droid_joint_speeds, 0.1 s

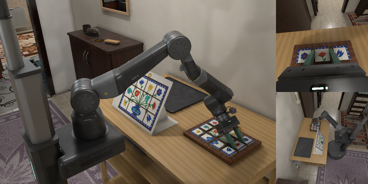R joints 24 72 58 117 -48 110, 623 -396 41, 0 -71 -70, -100 0 -1, 49. Torso joints 517. Base. Camera -317 -1002 854, 49 75 -45, 82 -57 -6

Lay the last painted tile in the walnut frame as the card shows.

[0.00, 0.00, 0.00, 0.00, 0.00, 0.00, 0.42, 0.000, 0.000, 0.000, 0.00]
